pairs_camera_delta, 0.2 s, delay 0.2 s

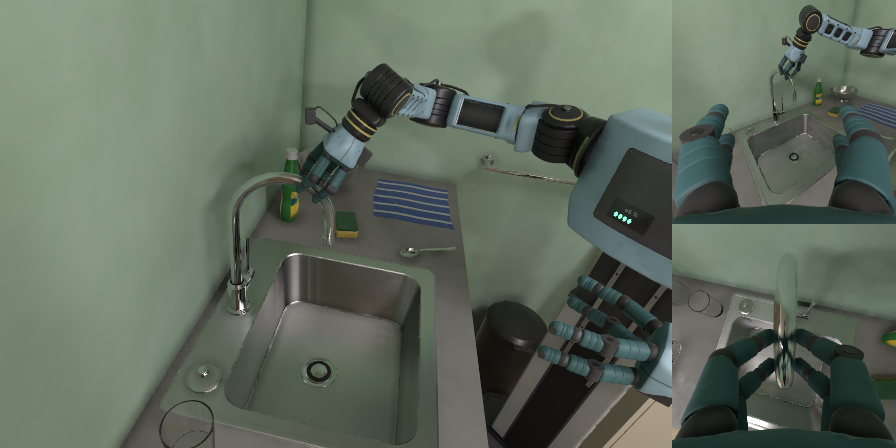R -50 -68 765, -61 70 38, -8 -53 84, 16, tips 19 -15 130, 19 17 131, -19 17 131, -19 -15 130. L 291 114 504, -75 -38 54, 65 -30 70, 112, tips 19 66 131, 19 -66 131, -19 -66 131, -19 66 131. Camera 891, 10 -81 -57

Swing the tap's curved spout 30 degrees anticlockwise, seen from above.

R: position x=-5 y=-23 z=+29 rotation rx=+1.5 ry=-11.5 rz=-8.3 grip=-15 thumb thumb_x=+0 thumb_y=+16 thumb_z=-7 index index_x=+0 index_y=-24 index_z=-11 middle middle_x=+0 middle_y=-23 middle_z=-11 ring ring_x=+0 ring_y=+22 ring_z=-11 | L: position x=+0 y=+0 z=+0 rotation rx=+0.0 ry=-0.1 rz=+0.0
